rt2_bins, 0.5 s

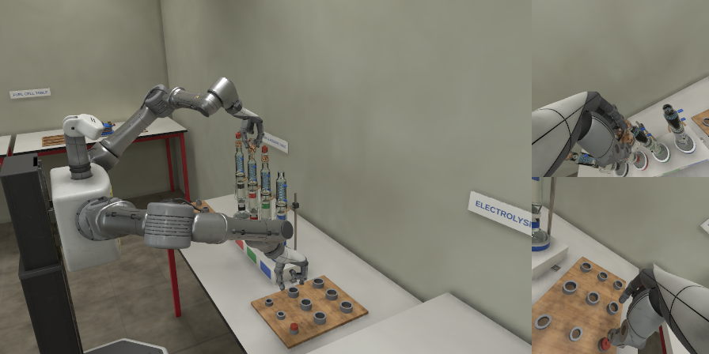R 576 -476 162, 0 0 -100, 99 -13 0, 32, tips 13 17 134, 16 84 136, 7 47 80, -11 44 71. L 642 -82 511, -1 1 -100, -99 -16 1, 22, tips 15 -30 134, 26 -69 135, 6 -68 135, -11 -47 60. Base. Camera 13 -1412 924, 43 83 -35, 89 -46 -2

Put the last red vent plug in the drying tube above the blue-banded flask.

0 116 95 67 128 127 123 177 128 128 128 128 128 128 128 128 128 128 128 128 172 53 123 128 128 75 237 128 128 128 128 128 128 128 128 128 128 128 128 128 128 128
